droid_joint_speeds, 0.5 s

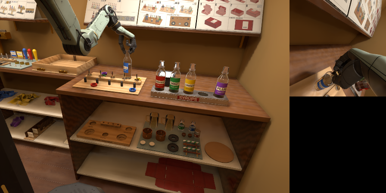R joints -31 27 91 -32 -93 48, 669 238 208, 3 -2 -100, 90 -43 4, 17, tips 20 37 148, 31 73 150, 8 73 150, -13 50 69. Torso joints 787. Base. Camera -76 -617 439, 66 60 -45, 69 -72 4

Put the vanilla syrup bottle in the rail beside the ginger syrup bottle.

[0.17, 0.11, 0.25, 0.16, -0.17, -0.45, 0.99, 0.000, 0.000, 0.000, 0.000, 0.000, 0.000, 0.000, 0.000, 0.000, 0.000, 0.000, 0.000, 0.000, 0.000, 0.000, 0.000]
